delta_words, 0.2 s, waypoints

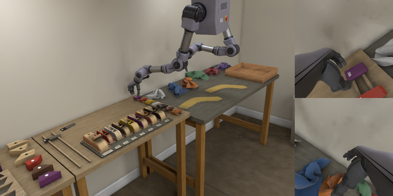R 264 677 2248, 1 99 15, -60 -11 79, 96, tips 15 -12 123, 26 105 124, 5 106 125, -16 106 122, -40 102 103. L -148 789 1987, 1 100 0, 69 0 -73, 48, tips 15 -16 124, 23 -78 125, 5 -79 125, -11 -40 67, -27 -38 59. Base. Camera 1698, -2 39 92, 100 6 0

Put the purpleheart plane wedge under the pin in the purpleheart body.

R near 1t500500500 L down 20 tipaway 0 close 1t499500501i500500500m500500500r500500499l500500499 B500500499
